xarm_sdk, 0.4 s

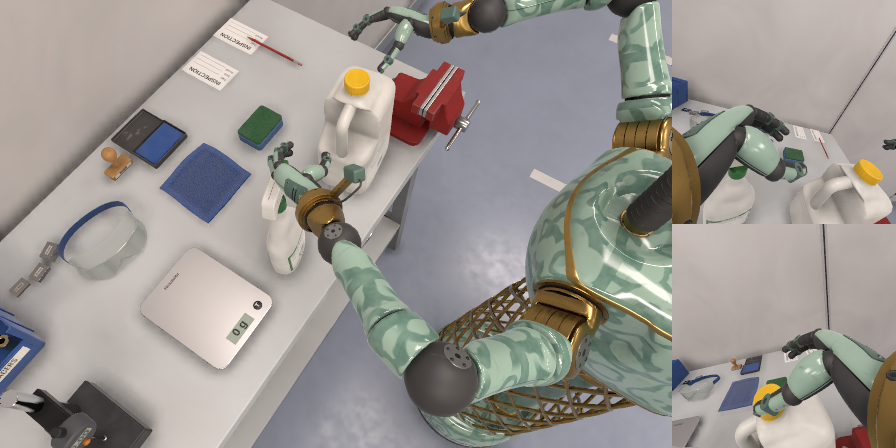R 543 -111 317, 38 77 -51, 91 -42 4, 77, tips 12 -5 104, 18 83 105, 3 84 105. L 509 125 318, 29 -85 -44, -95 -32 0, 46, tips 13 -10 104, 18 -68 105, 3 -69 105. Camera 219 460 969, 26 -36 -90, -83 -55 -2
right.set_servo_cartesian([543.1, -111.2, 317.1, 175.4, -59.2, 69.0])
right.set_gripper_position(807)
right.move_thumb(12.4, -5.4, 104.2)
right.move_index(18.2, 83.5, 105.2)
right.move_middle(3.1, 83.9, 105.2)
left.set_servo_cartesian([509.4, 125.0, 317.5, -179.9, -64.0, -71.5])
left.set_gripper_position(481)
left.move_thumb(12.8, -10.5, 104.3)
left.move_index(17.8, -68.5, 105.2)
left.move_middle(3.3, -69.0, 105.4)

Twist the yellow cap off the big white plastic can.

right.set_servo_cartesian([544.4, -107.9, 316.2, 171.4, -66.6, 53.2])
right.set_gripper_position(808)
right.move_thumb(12.4, -5.5, 104.2)
right.move_middle(3.1, 84.0, 105.2)
left.set_servo_cartesian([502.9, 66.4, 293.1, -179.7, -65.6, -72.2])
left.set_gripper_position(484)
left.move_thumb(13.0, -10.3, 104.3)
left.move_index(17.8, -68.9, 105.2)
left.move_middle(3.3, -68.9, 105.5)
